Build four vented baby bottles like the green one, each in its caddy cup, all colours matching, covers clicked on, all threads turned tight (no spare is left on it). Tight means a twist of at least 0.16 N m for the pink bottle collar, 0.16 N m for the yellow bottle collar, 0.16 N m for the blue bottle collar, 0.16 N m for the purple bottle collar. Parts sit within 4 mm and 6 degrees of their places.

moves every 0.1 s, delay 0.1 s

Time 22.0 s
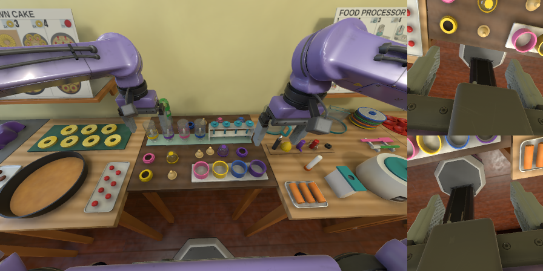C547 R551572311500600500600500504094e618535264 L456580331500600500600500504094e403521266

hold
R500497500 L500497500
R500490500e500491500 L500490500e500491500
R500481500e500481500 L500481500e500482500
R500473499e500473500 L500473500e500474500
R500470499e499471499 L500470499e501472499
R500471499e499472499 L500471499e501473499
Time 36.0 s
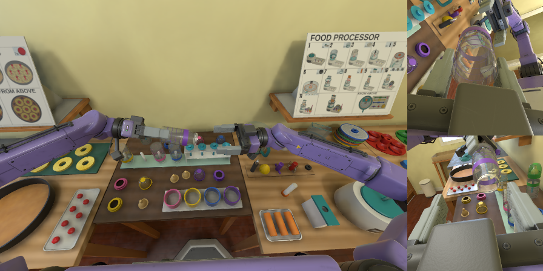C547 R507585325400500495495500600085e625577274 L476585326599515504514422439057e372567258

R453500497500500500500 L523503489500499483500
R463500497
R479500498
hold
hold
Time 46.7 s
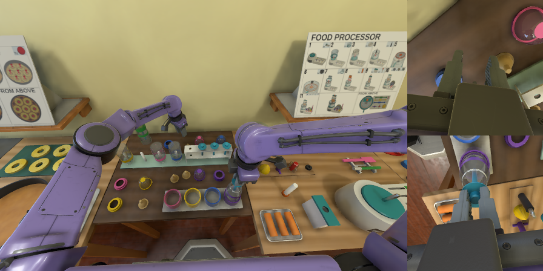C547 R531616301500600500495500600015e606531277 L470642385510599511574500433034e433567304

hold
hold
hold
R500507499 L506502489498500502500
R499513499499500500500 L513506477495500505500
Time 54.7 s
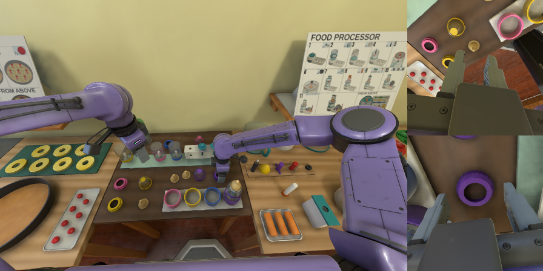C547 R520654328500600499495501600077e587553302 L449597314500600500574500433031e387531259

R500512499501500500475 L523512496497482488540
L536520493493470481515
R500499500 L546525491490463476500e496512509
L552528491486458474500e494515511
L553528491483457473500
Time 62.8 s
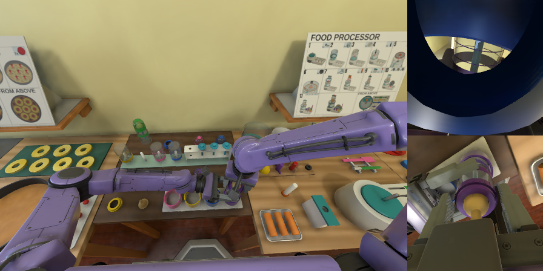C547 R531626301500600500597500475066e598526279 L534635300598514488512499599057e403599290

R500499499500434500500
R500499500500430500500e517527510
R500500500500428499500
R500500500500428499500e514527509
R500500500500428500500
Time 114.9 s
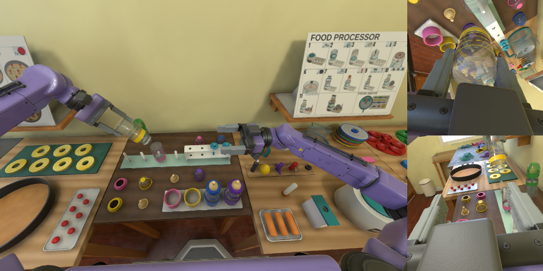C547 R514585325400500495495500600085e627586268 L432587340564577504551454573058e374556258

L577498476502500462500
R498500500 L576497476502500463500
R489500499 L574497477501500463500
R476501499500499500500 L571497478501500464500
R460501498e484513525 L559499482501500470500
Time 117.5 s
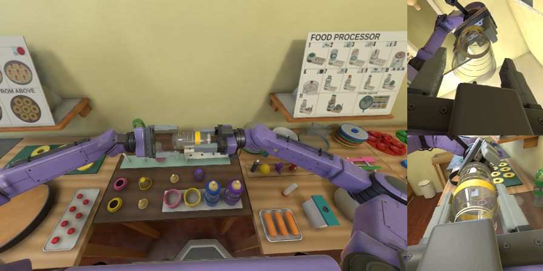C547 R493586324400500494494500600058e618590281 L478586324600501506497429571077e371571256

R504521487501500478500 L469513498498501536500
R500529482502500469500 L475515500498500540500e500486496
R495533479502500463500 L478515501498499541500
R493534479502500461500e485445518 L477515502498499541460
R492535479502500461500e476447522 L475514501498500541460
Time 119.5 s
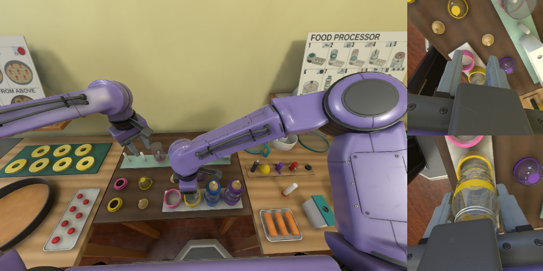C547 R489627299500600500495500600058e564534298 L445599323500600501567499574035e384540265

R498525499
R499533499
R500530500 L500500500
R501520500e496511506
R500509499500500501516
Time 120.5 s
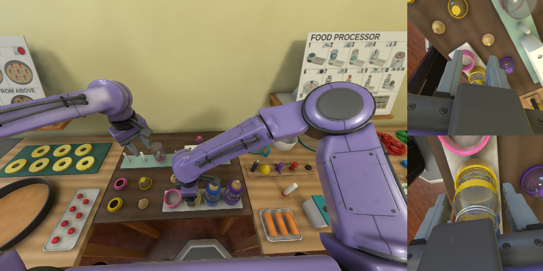C547 R489638299500600499495501600074e561539301 L445599323500600501567499574035e384540265

R501470501
R505452509e520482489
R510444519e526483488
R517451537e530491492
R524465552e529500496
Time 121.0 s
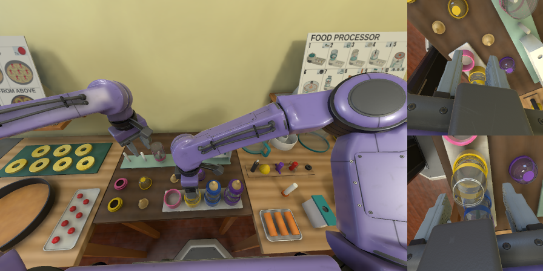C547 R492620304500600499495500600074e569533297 L445599323500600501567499574035e384540265

R529482564e526510502
R532492568500500499462e522516506
R532498569e517518508
R532500569501500500500e512519508
R532503569e508520509
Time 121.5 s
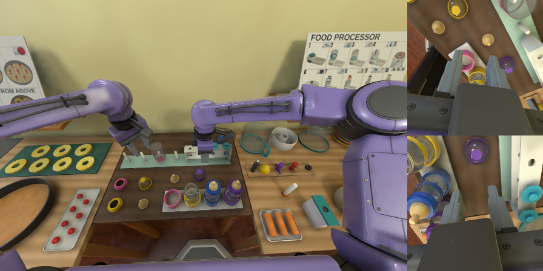C547 R503615329500600499495501600036e577537298 L445599323500600501567499574035e384540265

R530506565e503521510
R524513551e500520510
R516519534e498517508
R507516517e499512505
R502509506
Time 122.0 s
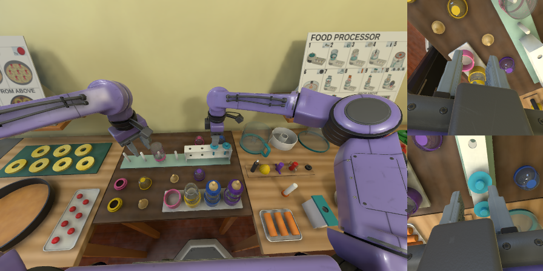C547 R514620352499600499495501600036e579546302 L445599323500600501567499574035e384540265

R500502501
hold
hold
R500509501
R501518501501500499500
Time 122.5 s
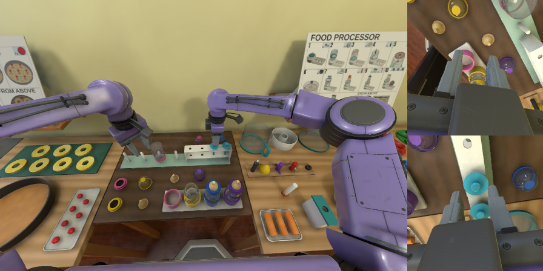C547 R514621353499600500495500600036e579547303 L445599323500600501567499574035e384540265

R501525501
R500523500
R500516500
R500507500500500500476
hold
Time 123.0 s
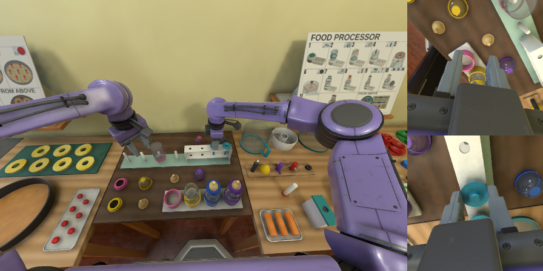C547 R514630353501600500495500600036e578550304 L445599323500600501567499574035e384540265

hold
hold
R500498500
R500485500500500500496
R500469500e503488495
R500449500e503480491
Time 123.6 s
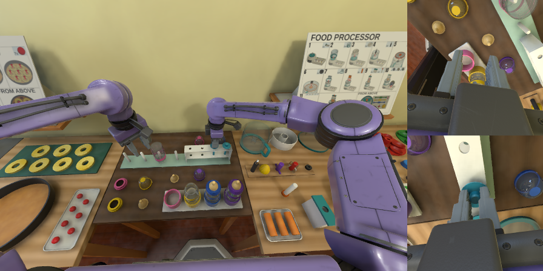C547 R514629353500600500495500600015e578550304 L445599323500600501567499574035e384540265

R500436499e502475488
R499427497e498471486
R497426493e496470485
R491431481e495469483
R485439469
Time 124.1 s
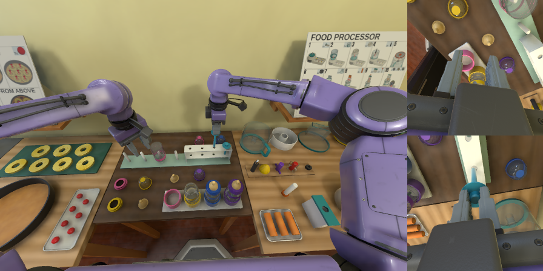C547 R514602353500600501495499600015e578539299 L445599323500600501567499574035e384540265

R478454453
R474468442
R471480434e498475480
R470486432e496478482
R469490432e493480483
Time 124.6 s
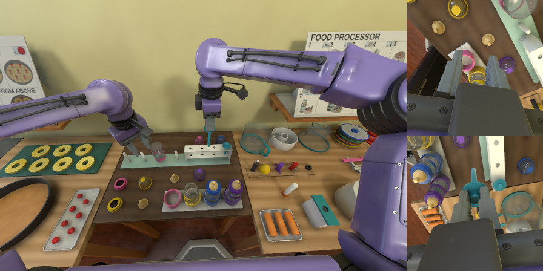C547 R505582334500600501495499600015e577526290 L445599323500600501567499574035e384540265

R469495433e489481483
R470508435e487485486
R473524441e486491493
R481546457e487501504
R489562475e488510514
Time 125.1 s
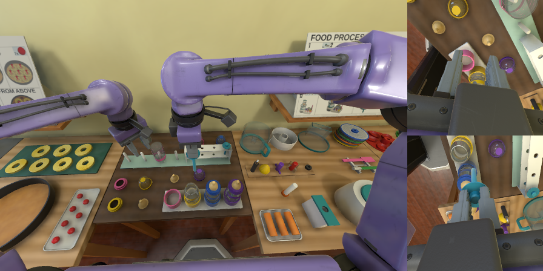C547 R492583305501600501495499600015e573519284 L445599323500600501567499574035e384540265

R496573490e488518520
R499573498e488521522
R500562500
R500547499
R500528498
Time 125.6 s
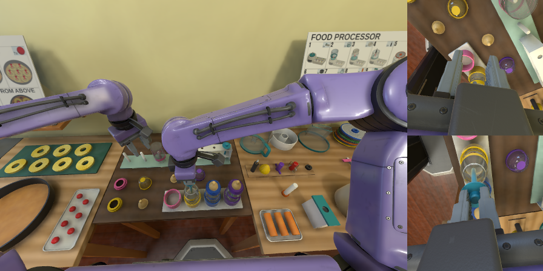C547 R489610299501600500495500600015e567525290 L445599323500600501567499574035e384540265

hold
hold
hold
hold
R500507501
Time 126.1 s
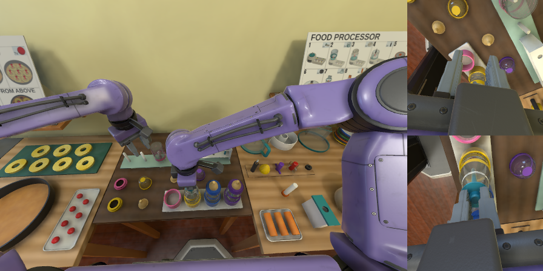C547 R489617299500600500495500600015e565527292 L445599323500600501567499574035e384540265

R499513501
R499517501500500501500
R499514501
R500509500
R501504500500500500517
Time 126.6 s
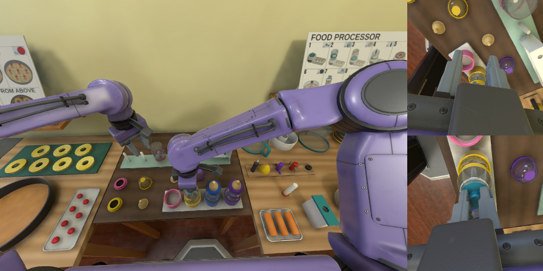C547 R489623299500600500495500600015e564528294 L445599323500600501567499574035e384540265

R500501499
hold
hold
R500497500500498500500
R502485501500490500500e510501501
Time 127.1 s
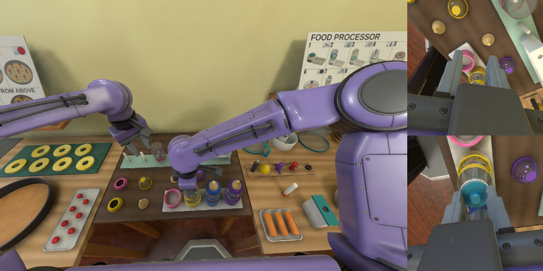C547 R489623299500600500495500600032e563528294 L445599323500600501567499574035e384540265

R506472502500479500500e519502501 L501502500
R517467505500460500500e535509504 L506512500e502504507
R530470508500444500500e546517505 L513525500e504506513
R540477511500433500500e555526506 L522541501e509509521
R546481513500429499538e556531503 L527552502e514510527
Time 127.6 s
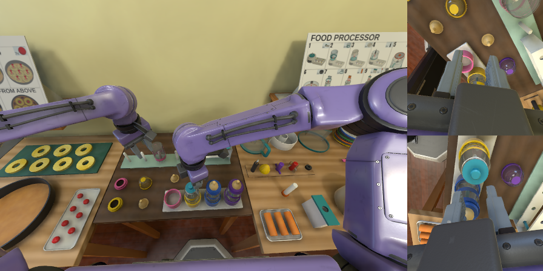C547 R496612301500600500448500585032e574531295 L447604323500600501567499574035e385541267

R548484514500429499500e555534500 L531560502e518513532
R548485514500428499500e552534495 L531562501500500500500e520515534
R547485513500428499500e549534491 L530562501e523518536
R547485512500428499500e545533488 L528560501e524520533
R548485513500429499500e541531485 L522550501e520519526
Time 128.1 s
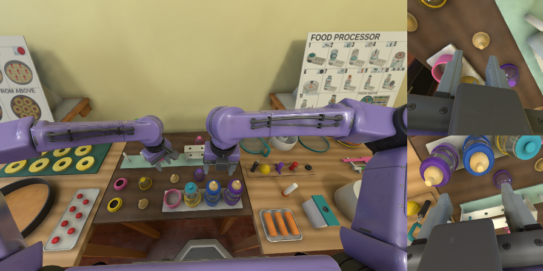C547 R515605306499600500400499494070e597545294 L460630324499600500567500574035e392546280

R547486513500431499500e537529483 L515539500
R540488511500440499500 L507522500
R530490507500453499500
R517494504500472499500
hold
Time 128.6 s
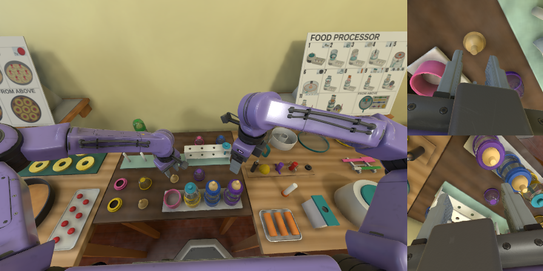C547 R533600311500600500442500418070e612557288 L465643324500600500567500574035e398552288

L500500500
hold
hold
L500510500
L500520499
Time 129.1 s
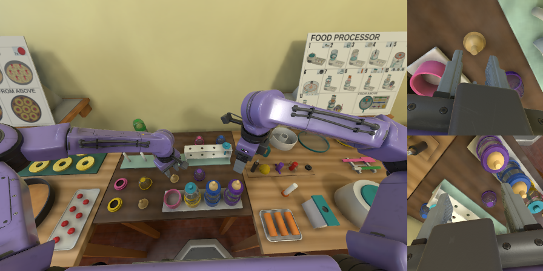C547 R534599312500600500447500415070e613558287 L465643324500600500567500574035e398552288

L500528499
L500526499e504514507
L500517500
L500509500500500500473
L500502500
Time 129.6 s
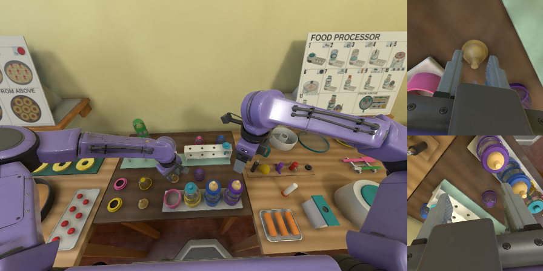C547 R534599311500600500447500415070e613557287 L465653324500600500567500574035e399557290

hold
hold
L500497500
L500485500500501500497
L500470499e495486492
L502450498500500500500e494477487
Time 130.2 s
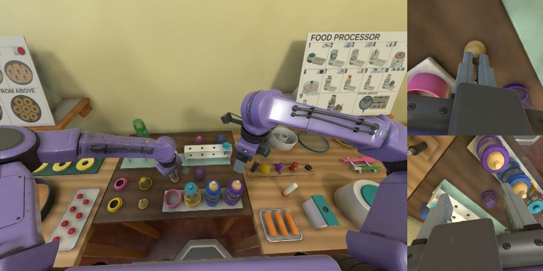C547 R534599311500600500447500415070e613557287 L465652324500600500567500574009e399556290

L506438494e495471484
L513432487e500466484
L522435477e506465486
L531444467e513466490
L539453460e520467493
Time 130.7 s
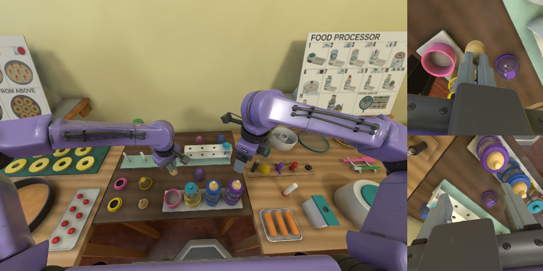C547 R534599312500600500447500415070e613557287 L469627320500600501567499574008e398544284

L543461455e526468496
L544467454e530470497
L536480461
L526493472
L514501485
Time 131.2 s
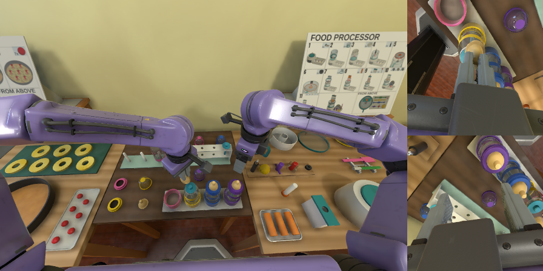C547 R534599312500600500447500415070e613557287 L486610303500600501567500574008e408531282

hold
L501501499
hold
hold
L500508500
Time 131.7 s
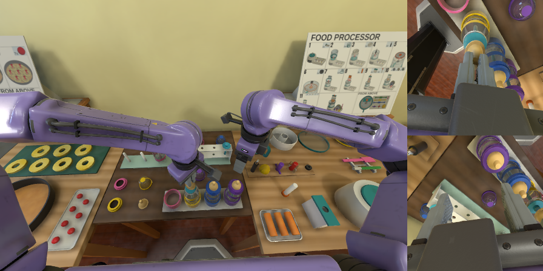C547 R534599312500600500447500415070e613557287 L489610299500600500567500574008e411529282

L499516501
L499521500e501510509
L499518500e500509508
Le500506505
L499506500500500500521
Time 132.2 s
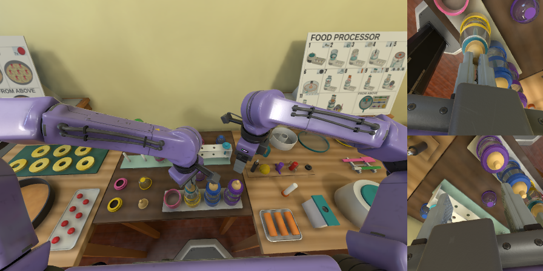C547 R534599311500600500447500415070e613557287 L489616299500600500567500574009e412531284

L500505500499500500500
hold
hold
L499497499
L496484499
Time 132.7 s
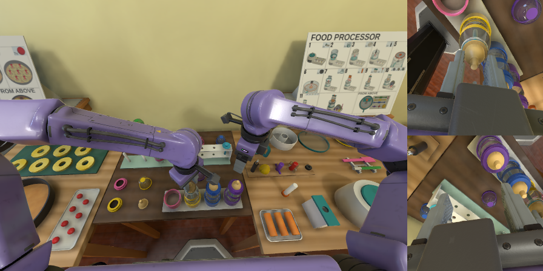C547 R534599311500600500447500415070e613557287 L489617299500600499567500574030e412532285

L488472500
L468475501e465498475
L445491499e447512470
L430512499e436527467
L425525499500500500540e436537463
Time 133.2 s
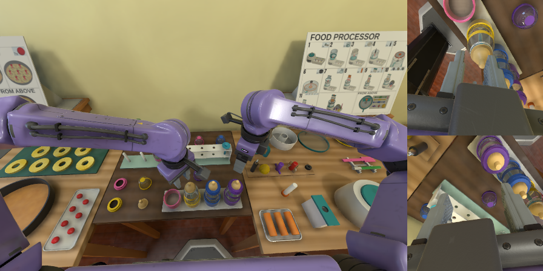C547 R534599312500600500447500415070e612557287 L480610299500600500567500574030e401532278

L425533500500500500540e441545459
L426534501500500501538e444552453
L425534501e450558446
L424534500e457565438
L422535496
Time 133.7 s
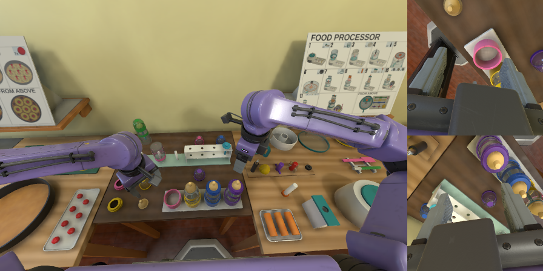C547 R534599312500600500447500415070e613557287 L448622299501600500567499574076e375552259

L422536493
L424536490
L429536488
L444534487
L462530488
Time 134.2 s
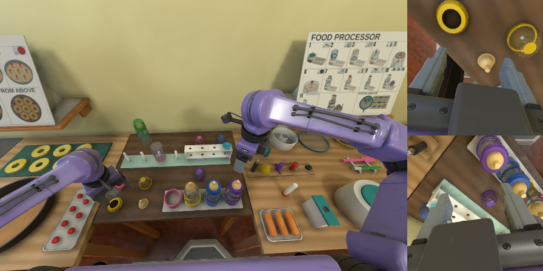C547 R534599312500600500447500415070e613557287 L416637297502600500567499574076e368585227

L480519492
hold
hold
hold
L500515500
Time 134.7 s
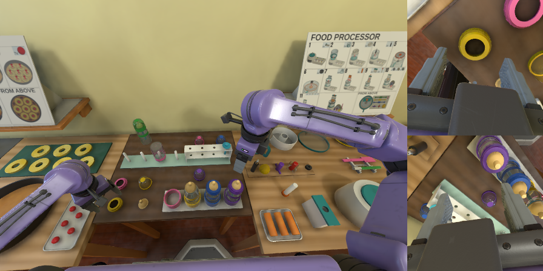C547 R534599312500600500447500415070e613557287 L406645293500600500567500574076e371593217

L499530500
L499539500
L499536500
L500523499
L500511499501500501475
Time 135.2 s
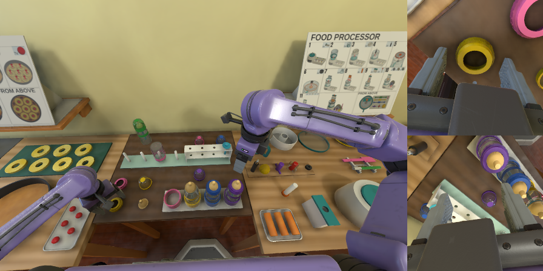C547 R534599312500600500447500415070e613557287 L406657293500600499567500574076e371594218

hold
hold
L500500500
L501498501
L506488503500500499496
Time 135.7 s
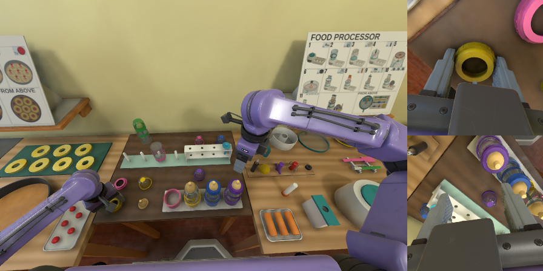C547 R534599312500600500447500415070e613557287 L405658293499600500567500574055e371594217

L515476506
L531465508
L546460510
L558459509
L563460509
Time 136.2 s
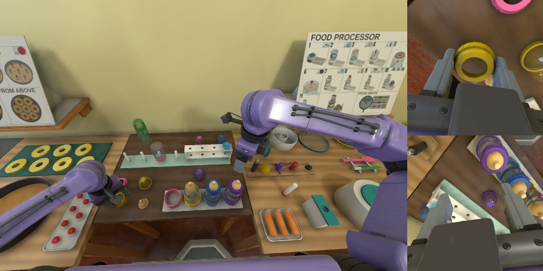C547 R534599312500600500447500415070e613557287 L417647296500600500567500574055e368586226

L565462507
L566462506
L567462504
L568462502500500499500
L567462499e547445545
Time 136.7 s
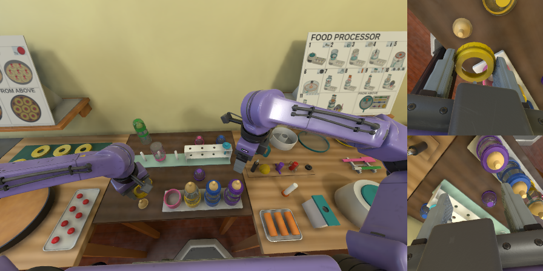C547 R534599312500600500447500415070e613557287 L444630299499600500567501574055e374553256

L566462498e549454538
L565461498e549461530
L564462499e551464525
L564466500e554469523
L563473501e554475521
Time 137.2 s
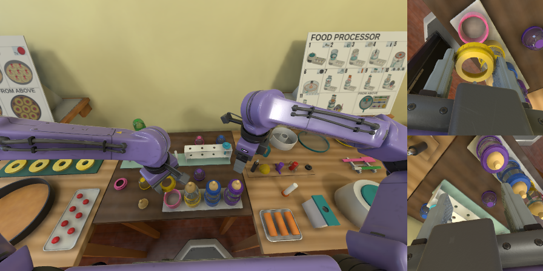C547 R534599312500600500447500415070e613557287 L472614299499600500567501574055e395532272

L551490501e544487520
L534506501
L516512501
hold
hold
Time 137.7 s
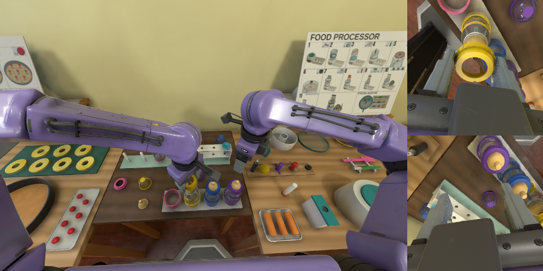C547 R534599311500600500447500415070e613557287 L489612299499600500567501574055e413526280

L500500500
hold
hold
hold
L500511500
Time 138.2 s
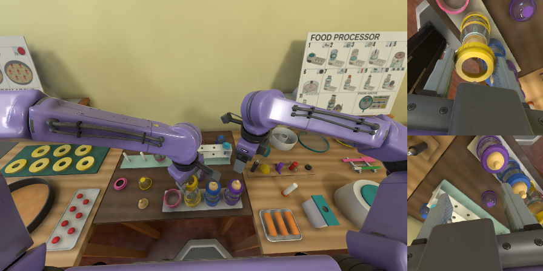C547 R534599312500600500447500415070e613557287 L489612299500600500567500574055e413526281

L500522500
L500530499499500500500e505511513
L500527500
L500521500
L499515500
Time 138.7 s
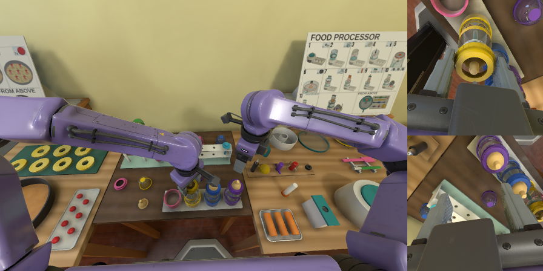C547 R534599311500600500447500415070e613557287 L489621299500600499567501574055e415529284

L500510499
L500508499
L500506500
hold
hold
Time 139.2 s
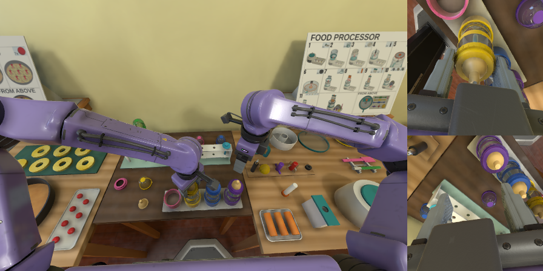C547 R534599312500600500447500415070e613557287 L489625299500600499567501574055e416531286

hold
L500501500500500500513
hold
hold
hold
L500492500500500499500
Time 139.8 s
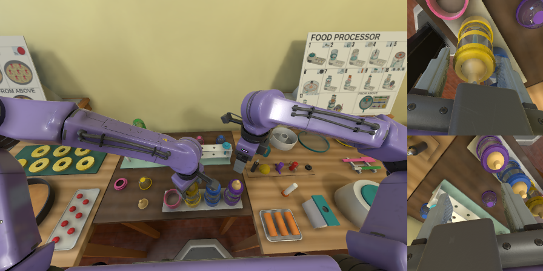C547 R534599311500600500447500415070e613557287 L489626299500600499567501574068e417531286

L500478500500499498500e490495491
L499471501499496492500e472500486
L496475501497492481500e449515482
L491488501494488471500e430534478
L486499501492485466500e422550472
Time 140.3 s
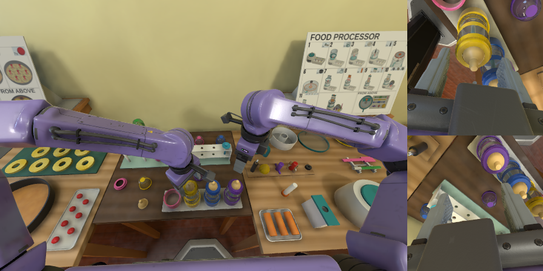C547 R534599312500600500447500415070e612557287 L488617299513599498562493578068e408531282

R491502498500497500497 L484505501490485465500e426560465
R480504495500491500500 L484507502489486465500e434566458
R465508490500484500500 L484508502487487465518
R450512486500477500500 L484509502486487465500
R438515483500472500500e448507538 L485512502484488466500
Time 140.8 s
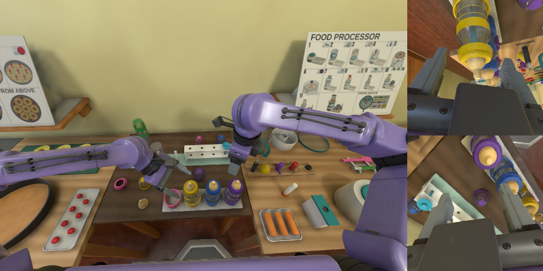C547 R526601310500600500457500410067e609557291 L482619300562578491537481591086e378555267

R433516481500470500500 L487516502483490466500
R432516481500469501500 L491520501482492466500
R434517481500470501500 L495526501482493466500
R443517484500474501500e442516520 L507528500484494469500
R457518488500481501500e455518513 L525527498487496475500
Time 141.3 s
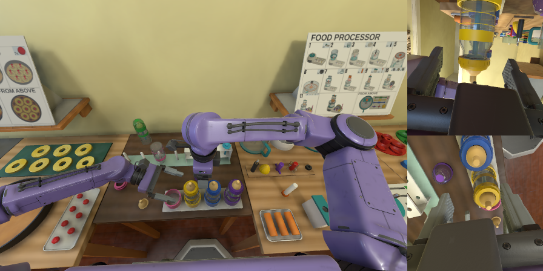C547 R496609301501600500504500400067e579562307 L478629300595529487515495599086e371577256

R474515493500488501500e473516507 L538521496491497483500
Re488510503 L543514494
R499504499 L534507495
L520502496
L507500498500500500467
